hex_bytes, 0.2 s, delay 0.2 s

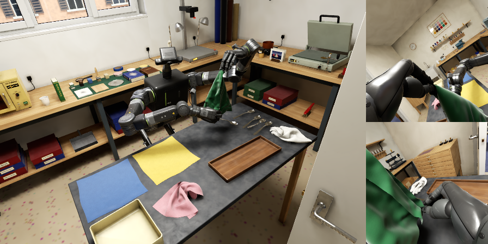R 156 648 1077, 63 48 61, 72 -5 -70, 0, tips 13 43 125, 22 49 125, 5 50 125, -12 48 122, -28 49 109. L 185 409 1140, -55 73 -40, 59 68 44, 0, tips 18 -39 125, 23 -52 126, 6 -47 126, -13 -47 122, -27 -49 109. Base. Camera 823, -4 54 84, 100 8 0

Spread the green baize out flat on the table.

7BB7F06ED7BA70379BFFF8008008008008008008008008008008008008008008007B386C8077B66F06CEFFF800800800800800800800800800800800800800800800800800800
